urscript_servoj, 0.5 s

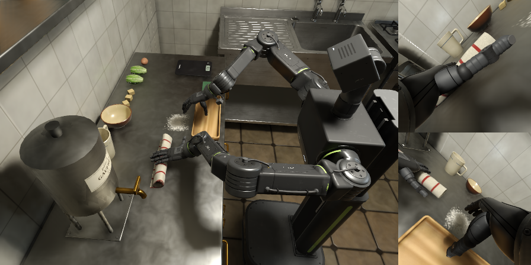R joints 118 52 -119 115 -119 57 -107, 554 -194 1002, 10 1 -99, 99 4 10, 81, tips 13 -11 103, 18 89 104, 3 90 105, -11 90 102, -24 88 86. L joints 99 13 -121 87 43 -59 101, 631 15 895, 23 2 -97, -97 -3 -23, 81, tips 104 -9 31, 23 -121 81, 4 -129 85, -14 -122 81, -34 -104 71. Torso joints 684. Base. Camera 465 654 1759, 6 -69 -72, -100 -10 1
servoj([2.0550, 0.9036, -2.0830, 2.0113, -2.0830, 0.9964, -1.8688]) # right
rq_move(0) # right
set_thumb([0.013, -0.011, 0.103]) # right
set_index([0.018, 0.089, 0.104]) # right
set_middle([0.003, 0.090, 0.105]) # right
set_ring([-0.011, 0.090, 0.102]) # right
set_little([-0.024, 0.088, 0.086]) # right
servoj([1.7289, 0.2238, -2.1122, 1.5155, 0.7514, -1.0238, 1.7689]) # left
rq_move(0) # left
set_thumb([0.104, -0.009, 0.031]) # left
set_index([0.023, -0.121, 0.081]) # left
set_middle([0.004, -0.129, 0.085]) # left
set_ring([-0.014, -0.122, 0.081]) # left
set_little([-0.034, -0.104, 0.071]) # left
set_torso([0.684])
set_base([0.000, 0.000, 0.0000])

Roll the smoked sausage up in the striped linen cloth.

servoj([2.0587, 0.9065, -2.0821, 2.0168, -2.0820, 0.9995, -1.8682]) # right
set_ring([-0.011, 0.091, 0.102]) # right
servoj([1.7615, 0.2878, -2.0496, 1.5362, 0.8071, -1.0280, 1.6741]) # left
set_index([0.023, -0.120, 0.081]) # left
set_ring([-0.015, -0.120, 0.083]) # left
set_little([-0.033, -0.101, 0.074]) # left
set_base([0.000, 0.000, 0.0002])
